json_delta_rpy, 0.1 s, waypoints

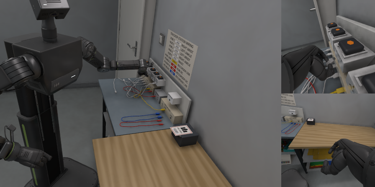R 270 -316 181, -13 51 -85, 97 26 0, 14, tips 14 20 90, 14 58 91, 6 36 62, -8 34 55, -18 33 50. L 262 777 112, 34 35 -87, 77 -64 4, 3, tips 17 -28 90, 15 -48 93, 5 -38 53, -8 -37 46, -18 -36 42. Base. Camera 802 -715 843, -31 81 -49, 91 41 10

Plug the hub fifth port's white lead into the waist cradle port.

{"right": {"position": {"x": -0.2, "y": -0.6, "z": -0.1}, "rotation": {"roll": 0.1, "pitch": -0.2, "yaw": -0.2}, "thumb": {"thumb_x": -0.1, "thumb_y": 0.0, "thumb_z": 0.0}, "index": {"index_x": -0.1, "index_y": 0.0, "index_z": 0.0}, "middle": {"middle_x": 0.0, "middle_y": -0.1, "middle_z": -0.7}, "ring": {"ring_x": 0.0, "ring_y": 0.0, "ring_z": -0.6}, "little": {"little_x": 0.2, "little_y": 0.0, "little_z": 0.1}}, "left": {"position": {"x": 0.3, "y": -1.8, "z": 6.4}, "rotation": {"roll": 5.2, "pitch": -5.5, "yaw": -2.0}, "grip": 0.00, "thumb": {"thumb_x": 0.0, "thumb_y": -12.0, "thumb_z": -7.0}, "index": {"index_x": 2.0, "index_y": 10.0, "index_z": -6.0}, "middle": {"middle_x": 0.0, "middle_y": 0.0, "middle_z": 0.2}, "ring": {"ring_x": -0.2, "ring_y": 0.2, "ring_z": 0.3}, "little": {"little_x": -0.5, "little_y": 0.0, "little_z": -0.2}}, "base": {"forward": 0.1, "left": 0.1, "turn_left": 0.0}}
